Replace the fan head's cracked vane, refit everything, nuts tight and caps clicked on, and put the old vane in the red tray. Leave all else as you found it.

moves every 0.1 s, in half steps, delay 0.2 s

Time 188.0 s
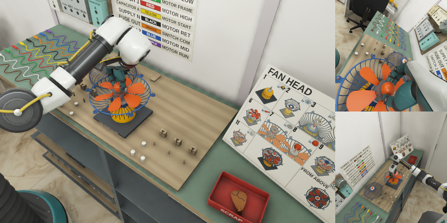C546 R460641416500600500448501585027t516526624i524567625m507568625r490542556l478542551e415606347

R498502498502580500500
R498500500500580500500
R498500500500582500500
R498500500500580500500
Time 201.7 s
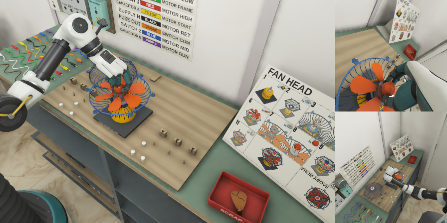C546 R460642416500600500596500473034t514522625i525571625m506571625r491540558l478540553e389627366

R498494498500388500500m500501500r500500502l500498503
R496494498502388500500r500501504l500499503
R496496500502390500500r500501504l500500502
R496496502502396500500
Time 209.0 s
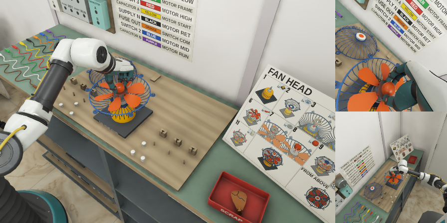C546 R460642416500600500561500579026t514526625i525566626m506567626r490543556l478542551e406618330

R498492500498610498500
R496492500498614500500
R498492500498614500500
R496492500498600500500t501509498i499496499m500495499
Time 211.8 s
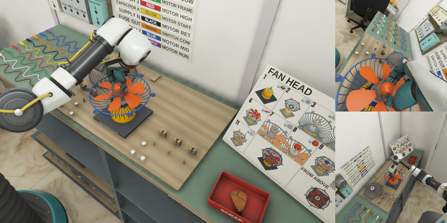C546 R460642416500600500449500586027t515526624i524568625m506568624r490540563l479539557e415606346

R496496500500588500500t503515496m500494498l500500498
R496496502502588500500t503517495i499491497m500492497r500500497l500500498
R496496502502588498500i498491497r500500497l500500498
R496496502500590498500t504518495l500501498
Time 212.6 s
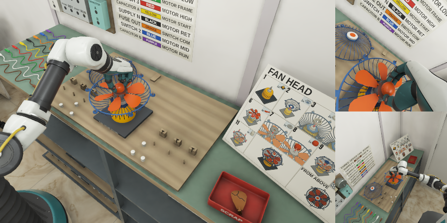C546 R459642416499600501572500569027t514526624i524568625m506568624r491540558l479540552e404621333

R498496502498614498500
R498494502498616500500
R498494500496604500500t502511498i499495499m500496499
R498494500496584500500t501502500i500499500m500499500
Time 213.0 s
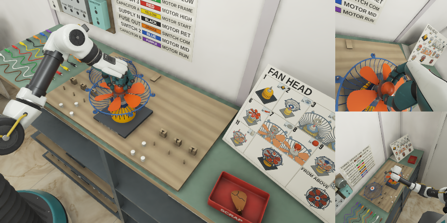C546 R459642416499600501600501493027t515526624i524568625m506568624r490541557l478541551e391628359

R498494500498548498500t500498500i500502500m500502500
R496494498498498498500t501497500i500504500m500504500
R496496498498452500500t501496500i500505500m500505500
R498496498500416500500
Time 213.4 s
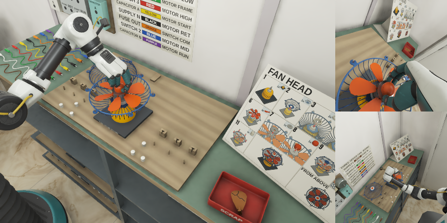C546 R460641416500600500592500460032t515523625i524570625m506570625r490541557l478541551e388625369

R498496498500396500500t500497500m500501500r500500503l500499501
R498496498500390500500r500499504l501498505
R498496500500388500500m500500501l500499504
R496496500502390500500r500499505l500499503
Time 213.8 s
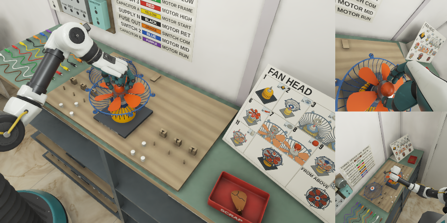C546 R460642416500600499595500530038t515520625i524574625m506573625r490541559l478540553e395628348

R494496500502392500500m500501500r500500504l500500502
R496494500502402502500r500500504
R498494502502408502500l501500502
R500494502502412502500r500500502
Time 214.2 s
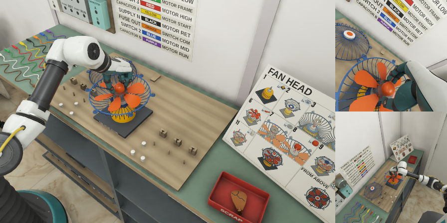C546 R459642416500600499547501588039t515520625i524574625m506574625r490540564l478540557e408615328

R500496500500414500500l500500502
R502496500500412500500t500506500i500495500m500496500l500500502
R500496500500410502500
R498496502502410502500t500506500i500495500m500496500
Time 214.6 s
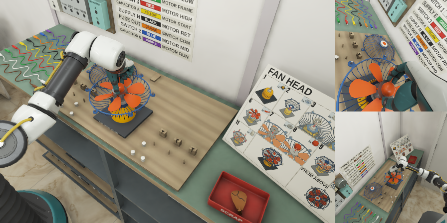C546 R460642415501600499483501599037t515521625i524573625m506573625r490540566l478539559e414608334

R496496502502418500500t500505500m500496500
R496496500500434500500t500500499i500499500m500496501
R496496500498474500500m500496500
R496496498498522498500t499506498i500497499m500499499
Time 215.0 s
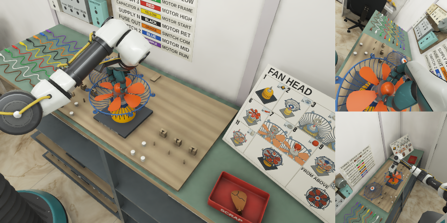C546 R460642416500600501431499572029t516524625i524569626m506569625r490540566l478539560e415603355

R498496496500560498500t500514497i499494498m500497498r500500498l501500498
R498496494500584500500t501520496i499491498m500494498r500500497
R496496498500590500500t503519496m499492498l501500497
R494496500500590500500t504517496i498490498m499492497r500500497
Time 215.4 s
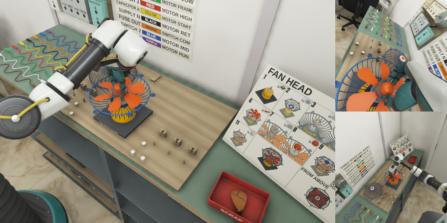C546 R460642416500600500460500592027t514526624i524569625m506568625r490540565l479539558e415607342

R494496502502588500500r500500497l501500498
R496496502502588498500l500500498
R496496502500590498500t505517495r500500497l500500498
R496496502500594498500
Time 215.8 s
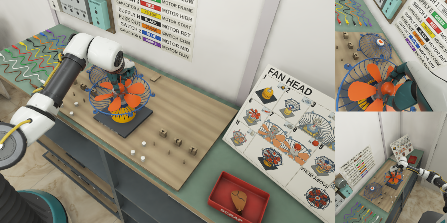C546 R460642416500600500524500597026t514527624i524568626m505568625r490540562l479540556e412611327

R496496502500600498500r500501497l500501498
R498496502500608498500
R498496502500610498500
R498496502500614498500i499489497r500501498l500501498
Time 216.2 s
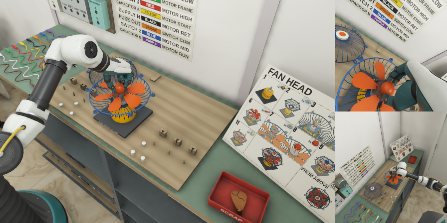C546 R460642415500600500582500557026t515527624i523569626m505567625r490540559l478540553e401624338

R498496502498614500500
R498496502498608500500t502512497i499493498m500495498
R498496502498590498500t501504500i499498500m500499500r500500501l500499501
R498494500498562498500t500499500i499502500m500502500r500499501
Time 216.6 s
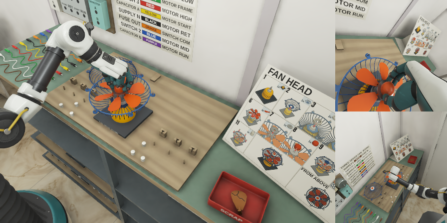C546 R459642416499600501598501478026t515526624i524568625m505567625r490541557l478541551e390627364

R498494500498532498500t501497500i500504500m500504500
Rt501495500i500506500m500505500r500500501l500500501
Rt501495500m500505500r500500502l501499504
Ri500502500m501503500r500501505
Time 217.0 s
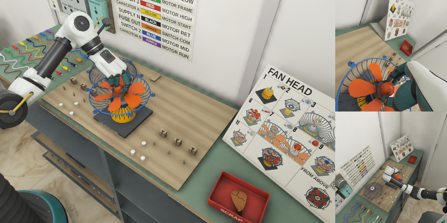C546 R460642416500600500587500451034t515523625i524572625m505571625r490540558l478540553e388624372

Rt500499500r500500504
Rl500500503
R496498498r500500502l500500502
R498498498500502500500
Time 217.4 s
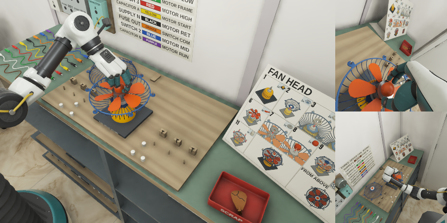C546 R460641416500600500587500451039t515520625i524574626m506574625r490541562l479539557e388624372

Rr500500502l500500502
R498496500500500500500r500500502
hold
hold
R496496498500486500500
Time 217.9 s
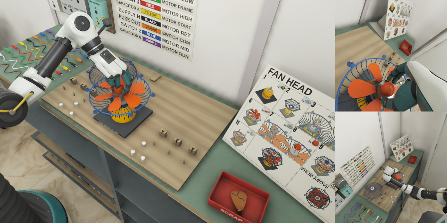C546 R460642416500600500587500451039t515520625i524574626m506574625r490541565l478539560e388624372

R496496498500462500500
R498496498500434500500
R498496498500408500500
R498496498502392500500
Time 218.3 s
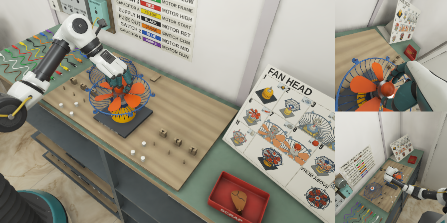C546 R460642416500600499597500476039t515520625i524574626m506574625r490541565l478539560e389627365

R496496498502388500500
R496496500502388500500
R496496500502390500500
R496496500502396502500
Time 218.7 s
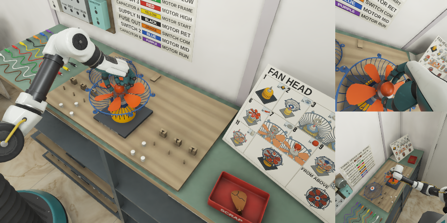C546 R460642415500600499584500554039t515520625i524574626m506574625r490541565l478539560e399625340

R496494502502404502500
R498494502502410502500
R498494502502410500500
R500496500502414500500
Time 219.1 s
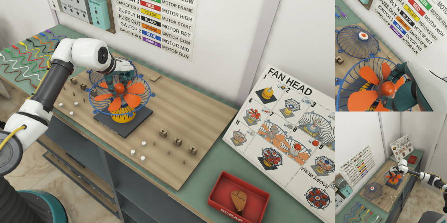C546 R459642415500600499527501596039t515520625i524574626m506574625r490541565l478539560e411611328

R500496500500412502500t500506500i500495500m500496501
R498496500500410502500
R498496502502410500500i500495500m500495500
R496496502500422500500t500505500i500499500m500494500
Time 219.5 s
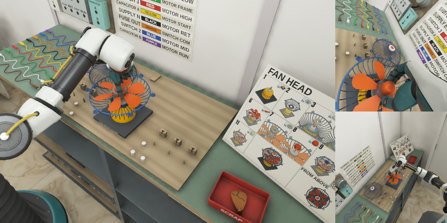C546 R460642415500600500462500593032t515524625i524571626m506571626r490541565l478539560e415607341

R494496500500442500500t500502500m500499500
R496494498500488500500t500507498i500496499m500498499l501500499
R496496498498534498500t500514496i499493498m500496498r500500497l501500497
R498496496498568498500t500519495i499491498m500492497
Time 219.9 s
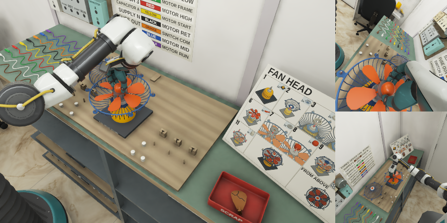C546 R460642416499600500431499572030t516524625i524569626m506569626r490541565l479539560e415603355

R496496498500586500500t502517495
R496496498502592500500i499491498m499491497r499500497l501500498
R496494500502590498500l501500498
R496494502502588498500r500500497l500500498
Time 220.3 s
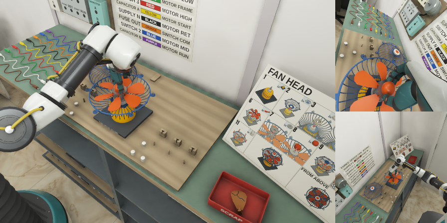C546 R460642415500600499481501598027t514527624i524568625m506568625r490541562l479539557e414608335

R496494502502588500500t503516496m500491497r500501497l500500498
R496494500500588500500
R498494500500594498500t504517496r500501497l500501498
R498494502500602498500
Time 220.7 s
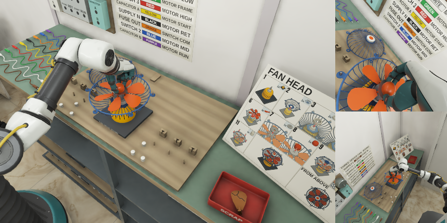C546 R459642416499600500544500590027t514527624i524568625m506568625r490541559l479539554e409614327

R498494500498608498500
R498494500498612498500m500492497r499501499l500501498
R498494500498614498500
R498494500498614498500
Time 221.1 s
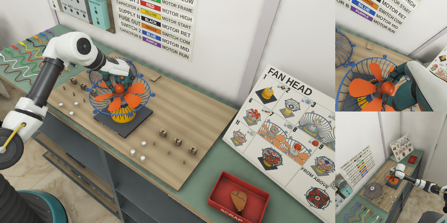C546 R459642416499600501594500533027t516526624i524568625m506568625r490542557l478541552e396627346

R498494500498604500500t501510498i499495499m500496499
R498494500498582500500t500501500i500499500m500499500r501500500l500500501
R498494500496542498500t500498500i500502500m500502500
R498494498498494498500t501497500i500505500m500504500
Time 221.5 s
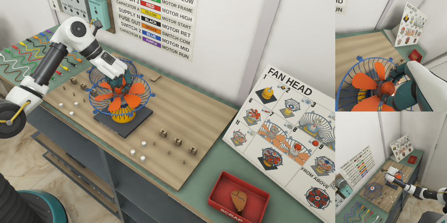C546 R459642416499600501594501467027t516526625i524568625m506568625r490542556l478541551e389627365

R498494498500448500500t501495500i500507500m500506500r500499502l500500501
R498496498500414500500t500495500i500504500r500497503l500500503
R496496498500394500500t499497500r500498506l501498505
R496496498500388500500l501499503
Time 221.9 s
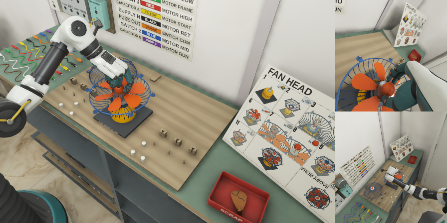C546 R460642416500600500600500490039t516520625i524574625m506574626r490541558l478541553e390628360

R496496500500388500500
R496496500500388500500t500501500m500499500r500500502l500500502
R496496500502392500500r500500502
R496494500502402502500
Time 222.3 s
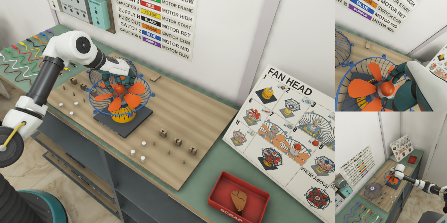C546 R460642415500600499575501566040t515519625i524574625m506574626r491540563l478540556e402622335

R498494502502410502500r500500502l500500502
R500494502502410500500
R500496500502412500500l501499501
R500496500502414502500t500506500i500495500m500495500
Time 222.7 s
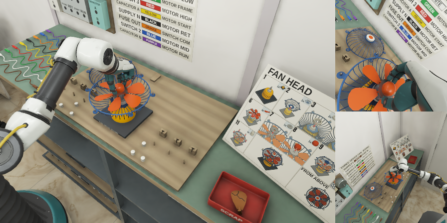C546 R459642415501600499514501599039t515520625i524574625m506574626r491540565l478540559e412610329

R500496500500412502500
R498496502500408500500t500506500i500495500m500494500
R496496502500418500500t500506500m500500499
R494496500500434500500t500502499i499499500m500498499
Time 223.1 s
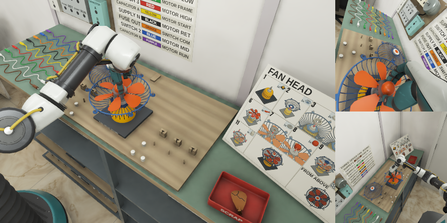C546 R460642416500600500450500587030t516525625i524570626m506570626r491540566l479539559e415607346

R494494498500460500500t499509497i499496499m500496498r499501499l500501499
R496494498500484500500t499516495i499493498m500493498r500500497l500500498
Rt500520495i499492498m500492498l501500497
Rt500519495r500500497l501500497
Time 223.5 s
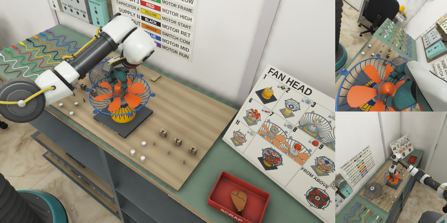C546 R460642416499600500425499566028t516525624i524568625m506568625r490540565l479539558e415602359

Rt499513496i499496499m500494498r500500497
Rt499512497l500500498
R496496500500510498500t499515496i499494499m500493498r500500497l500500498
R496496500500532498500t499518495l500500498
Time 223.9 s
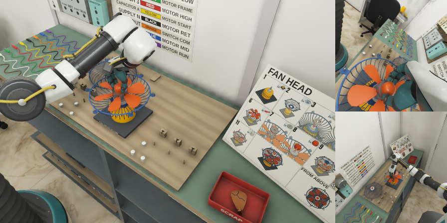C546 R460642416499600500425499566028t516526624i523568625m506569625r491540561l479539555e415602359

R498496500500554500500t500520494i499492498m500491497r500501497l500501498
R498496498500576500500t501523493i499492498m499490497l500501498
R498496500500588498500i499491497m499489496
R498496500500590498500t501523493r499501499l500501499
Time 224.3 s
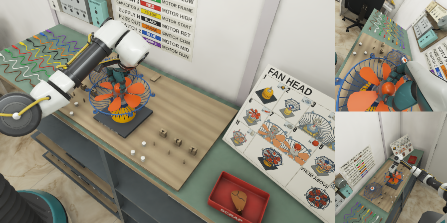C546 R460642416500600499455500589027t515526624i524568625m507569625r491540558l479540553e415607344

R498496500502586500500t501520494i499492498m500490497r499501499l500501499
R498496500502586500500t501516496i499494499m500493498
R498496502500588500500t501518495i499493498m500491497r500501499l500501499
R498496502500590500500t501520494i498491498m500490497
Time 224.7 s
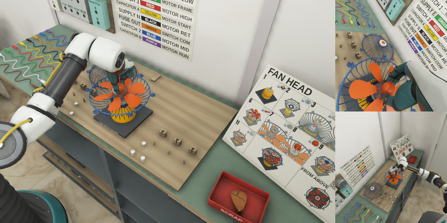C546 R459642416500600500518500598027t515527624i524568625m506569625r490541557l478541551e412610328

R498496500500596500500t502523493m500489496r500502499
R500496500500602500500i498491498
R500496500498608498500t502520494i499492498m499490496
R500496500498612498500t502522493i499491497m499489496
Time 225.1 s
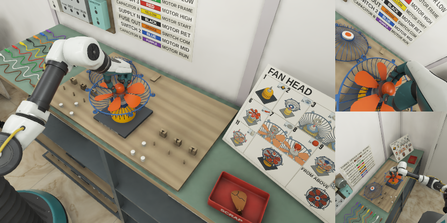C546 R459642416499600501578500563026t515527624i524568625m507569625r490543556l478542551e402622335

R500496498498612500500
R500496496498614500500t504523493
R500494496496598500500
R498494496496574498500t508523493
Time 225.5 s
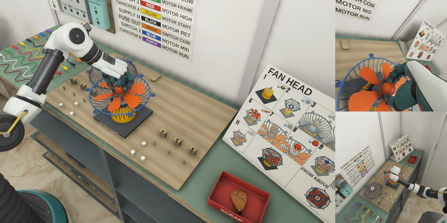C546 R459642416499600501599501485026t511527624i525567625m506569625r490543556l478542551e390628362

R496496496502466500500
Rt512523493m499488495
R498496496502472498500
Rt505522492i497489497m500490496
